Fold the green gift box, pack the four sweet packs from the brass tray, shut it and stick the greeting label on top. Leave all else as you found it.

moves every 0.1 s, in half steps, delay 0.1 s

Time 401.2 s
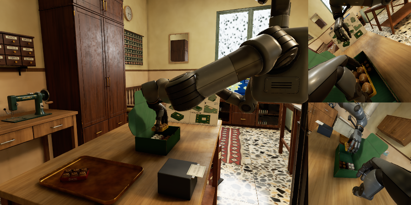C509 R540558553485598490417482447028t517524624i526569625m506569624r485569621e637548532 L509569493500600500463500407092t516508623i528401625m506398625r483400622e521515386

L500498500
hold
hold
L510536497493500503500
L519572494485502507500
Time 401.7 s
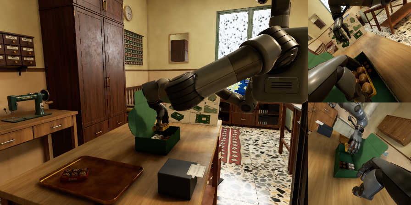C509 R540558552485598490417482447028t517524624i526569625m506569624r485569621e637548532 L510569494500600500462500407092t516508623i528401625m506398625r483400622e521515387

L517580493479502509500
L507566493477500511500
L500544490481500509500
L498524489485500507500t500490502i500507502r500503500
L497518493483500507500
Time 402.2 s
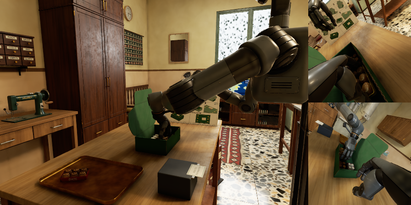C509 R540558553485598490417482447028t517524624i526569625m506569624r485569621e637548532 L512586491493598483462481409092t516508623i528401625m506398625r483400622e523519393

L500520497483500507500
L500520500499500502500
L501518498516500494500i500509502m500498500r500504501
L499522494523500489500
L500522497524500487500
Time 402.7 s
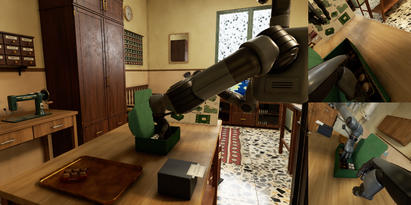C509 R541557553485598490417482447028t517524624i526569625m506569624r485569621e637548532 L512590491490597480462478410091t516508623i528401625m506400625r483401621e523520394

L500520497520500489500
L501518498517500493500e507508480
Le503502490
L501508498501500498500
hold
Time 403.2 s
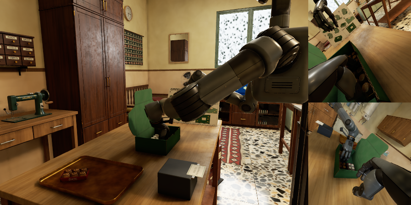C509 R540557552485598490417482447028t517524624i526569625m506569624r485569621e637548532 L512594490498600498462498408091t516508623i528401625m506399625r483401622e525523387

hold
L501504498t500493502i500506501m500499500r500502500
L500502497t500498501i500502501r500501500
L499502494t500501500i500499500r500499500
Lt500501500m500498500r500499500
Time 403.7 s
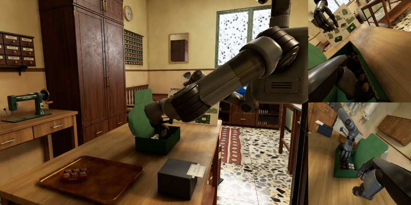C509 R540558552485598490417482447028t517524624i526569625m506569624r485569621e637548532 L511594490499600499462498408093t516508623i529398625m506399625r483400621e525523387

L501498496t500502499i500501500m500498500r500499500
R498500499 L498494496t500503499m500497500r500499500
L498484499497502500500m500497500
L502472504496500502500
L505458511500500500500m500499500
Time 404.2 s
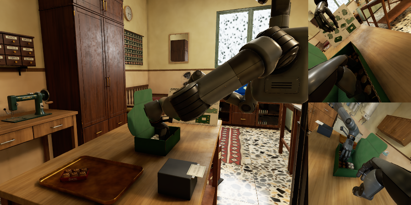C509 R540558553485598490417482447028t517524624i526569625m506569624r485569621e637548532 L511591490499600497461497408096t516511622i528401626m506396625r482398621e525522387

L507446517504500498500t501500500m500501500r500499500
L507432517505500496500i501495498
L503430507t501499500r500499500
L479448468503492500500m500500499r500499500
L455470429500482500500
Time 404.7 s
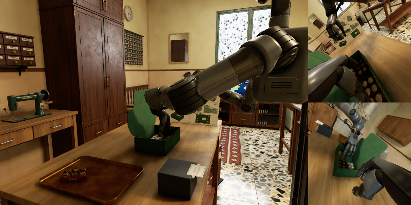C509 R540558553485598490417482447028t517524624i526569625m506569624r485569621e637548532 L512576492500600500462500408096t517511622i528401626m506396625r482397621e523518386

R501498498 L443480408500478500500
L441482404500476500500
L444484406499476502500e516468426
L443484408497474500500e518462430
L446486407497472500500e523464433
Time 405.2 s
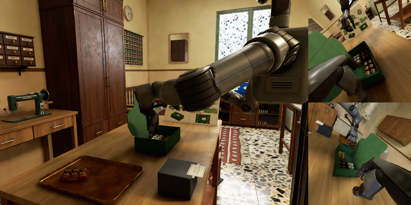C509 R540557552485598490417482447028t517524624i526569625m506569624r485569621e637548532 L497570468499600500483499402095t517510622i528401626m506396624r482396621e526511365

L448492404500466500500e529464432
L451498404499458502500e535468434
L452504409499448502500e536472442
L450508418499444502500
L446510427498444503500
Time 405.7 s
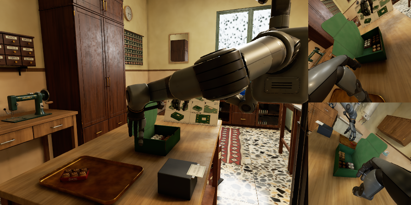C509 R540557552485598490417482447028t517524624i526569625m506569624r485569621e637548532 L483570443499600498522499402095t517510622i528401626m506396624r482396621e534502348

L440510436498442503500
L435510444499442502500
L432510451499444502500
L428512456498442503500
L425510464498442503500
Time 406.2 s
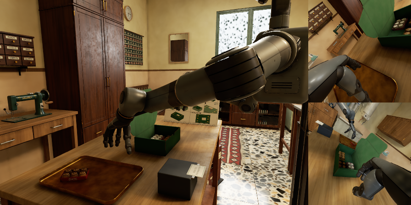C509 R540557552485598490417482447028t517524624i526569625m506569624r485569621e637548532 L466572427499600496569498427095t517510622i528401626m506396624r482396621e539502343

L422510472498442503500
L416508480498442503500
L413508487498442503500
L409510497498442503500
L406510504499444502500
